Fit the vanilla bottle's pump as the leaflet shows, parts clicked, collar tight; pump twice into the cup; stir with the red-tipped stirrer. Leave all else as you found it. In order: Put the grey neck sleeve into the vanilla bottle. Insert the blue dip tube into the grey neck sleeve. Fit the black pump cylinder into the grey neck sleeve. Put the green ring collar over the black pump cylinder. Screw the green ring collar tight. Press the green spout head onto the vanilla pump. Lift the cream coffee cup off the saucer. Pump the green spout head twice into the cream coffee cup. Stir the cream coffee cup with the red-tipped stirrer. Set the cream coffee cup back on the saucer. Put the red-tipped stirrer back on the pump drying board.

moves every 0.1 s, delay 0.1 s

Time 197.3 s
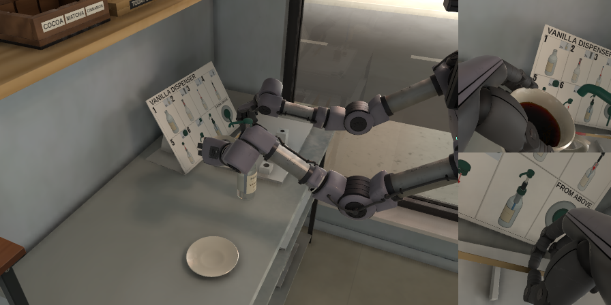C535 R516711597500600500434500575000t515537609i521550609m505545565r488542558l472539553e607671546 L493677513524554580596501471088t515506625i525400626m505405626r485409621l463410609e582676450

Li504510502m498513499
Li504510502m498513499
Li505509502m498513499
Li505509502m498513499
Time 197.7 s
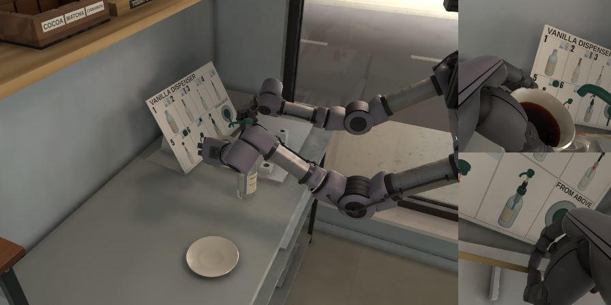C535 R516711597500600500434500575000t515537609i521550609m505545565r488542558l472539553e607671546 L493677513524554580596501471088t514506625i525400626m505405626r485409621l463410609e582676450

Li505509502m498513499
Li505510502m498513499
Li505510502m498513499
Li505509502m498513499
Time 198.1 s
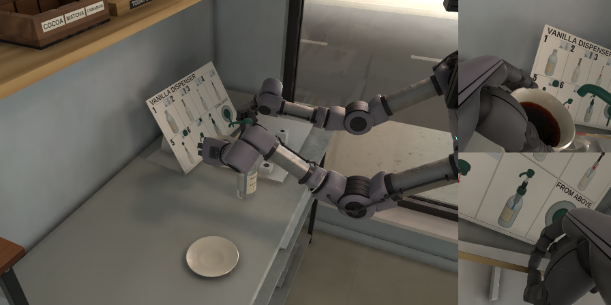C535 R516711597500600500434500575000t515537609i521550609m505545565r488542558l472539553e607671546 L493677513524554580596501471088t515506625i525400626m505405626r485409621l463410609e582676450

Li505509502m498513499
Li505509502m498513499
Li505510502m498513499
Li505510502m498513499
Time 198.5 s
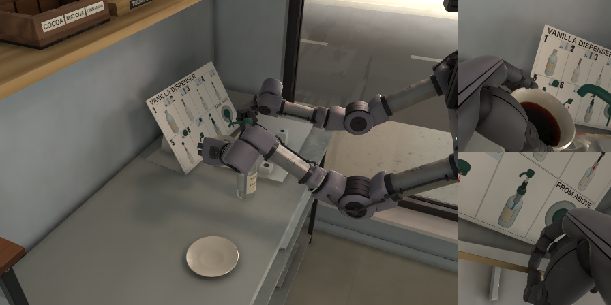C535 R516711597500600500434500575000t515537609i521550609m505545565r488542558l472539553e607671546 L493677513524554580596501471088t515506625i525400626m505405626r485409621l463410609e582676450

R496493496502498501500t501506496i500499500 L494499502500498500500t500484503i505509502m498513499
R490478488507493504500 L482499508501493500500i505509502m498513499
R485465481512489507500 L472499512501489500500i505509502m498513499
R483460479514488508500 L468499514501488501500t502483503i505509502m498513499
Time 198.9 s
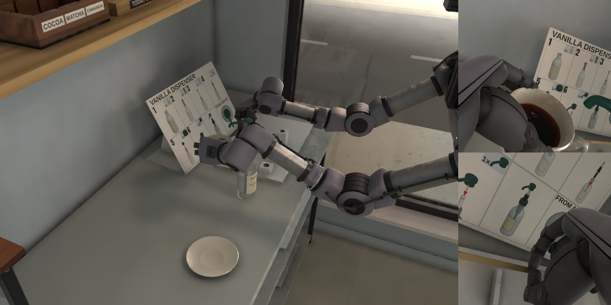C535 R513703593495599509428490569000t515537609i521551609m505545565r488542558l472539553e607672542 L487677516517554583598501479088t513506625i525400626m505405626r485409621l463410609e580672453

R483460479513489507500 L468499513501488501500i505509502m498513499
R483460479513489507500 L468499514501487501500i505509502m498513499
R483461479513489508500 L469498514501487501500i505510502m498513499
R484462479513488508500 L469498514501487501500i505510502m498513499
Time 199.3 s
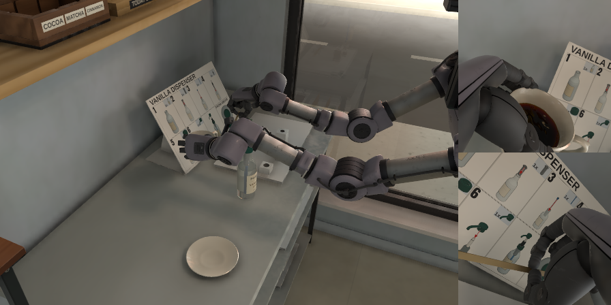C535 R505686585482595526420470552000t515537609i521551609m505545565r488542558l472539553e606672534 L474677522503552585600502496086t514504625i525400626m505405626r485409621l463410609e575663458

R484462479513488507500 L474499511501489501500i505510501m498513499
R483462480513489507500 L486499506i505509501m498513499
R483463480513489508500 Li505509502m498513499
R485463480513488508500 Li505508502m498513499
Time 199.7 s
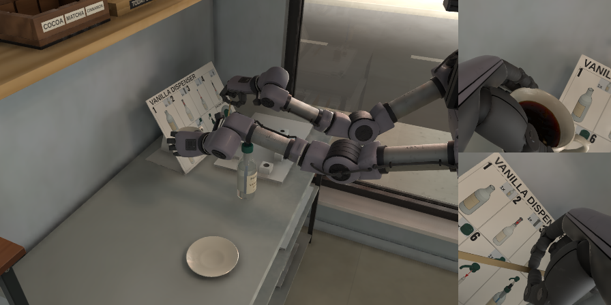C535 R498670577467586540417454531000t515537609i521551609m505545565r488542558l472539553e604670528 L467676525494551586600503505086t514504625i525401626m505406626r485409621l463410609e572655461

R485463480513488508500 Li505509502m498513499
R483463480513489508500 Li505509502m498513499
R483462480513489508500 Li505509502m498513499
R484464481513488507500 Li505509502m498513499
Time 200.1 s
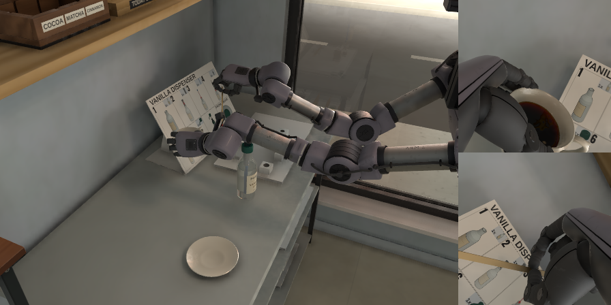C535 R490654569451573548419441507000t515537609i521551609m505545565r488542557l472539553e602667524 L467676525494551586600503505086t514504625i525401626m505406626r485409621l463410609e573655461

R484464481513488507500 Li505509502m498513499
R484463481513488508500 L499499500i505509502m498513499
R484465481512489508500 Li505509502m498513499
R484465481513488508500 Li505509502m498513499
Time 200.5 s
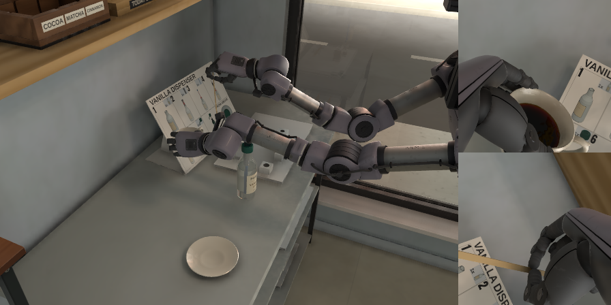C535 R483638561436557552427434482000t515537609i521551609m505545565r488542557l472539552e600662522 L467677525494551586600503505086t514504625i525401626m505406626r485409621l463410609e572655461

R483468481513488508500 Li505509502m498513499
R484470482513488508500 Li505509502m498513499
R484472482513488508500 Li505509502m498513499
R484477482513489507500 Li505509502m498513499
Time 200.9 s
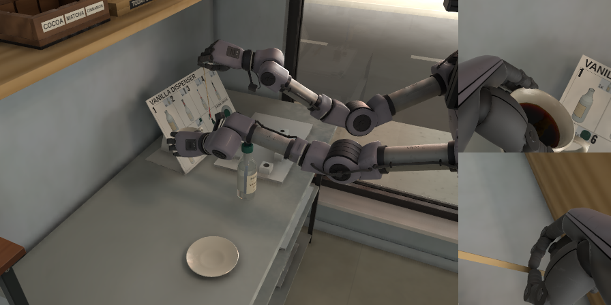C535 R476625553422540549439433458000t515537609i521551609m505545565r488542557l472539552e597656522 L467677525494551586600503505086t514504625i525401626m505406626r485409621l463410609e572655461

R483482482513489507500 Li505509502m498513499
R483487482513488507500 Li505509501m498513499
R483494482513487507500 Li505509501m498513499
R483502482513487507500 Li505509502m498513499
